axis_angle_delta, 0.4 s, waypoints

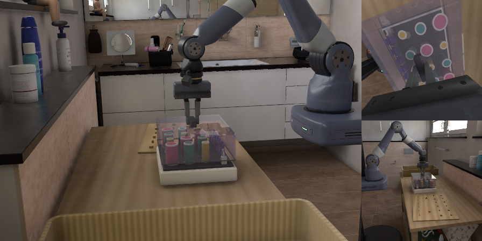R 535 74 942, 1 0 -100, 100 0 1, 18. Base. Camera 700 1390 1256, -9 -97 -23, -99 10 -3

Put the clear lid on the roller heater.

position: 0.0 0.0 -1.9; rotation: 0.07 0.43 -0.90 0.5; gripper: 0.0
base: 0.0 -0.1 0.0
